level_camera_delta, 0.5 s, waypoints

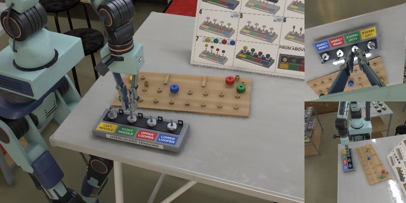R -126 778 953, 0 100 0, -94 0 34, 12. Base. Camera 870, -5 63 77, 100 8 0

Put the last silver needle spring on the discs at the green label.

R500528500500498500496 B500500500
